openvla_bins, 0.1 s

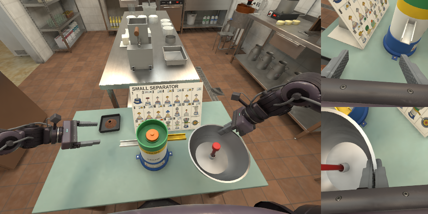R 258 103 538, -46 56 69, 48 -49 72, 2. L -293 116 575, 79 6 62, 42 68 -60, 90. Base. Camera 720, 0 -66 -75

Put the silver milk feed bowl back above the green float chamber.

117 121 116 128 128 128 0 128 128 128 128 128 128 208 128 128 128
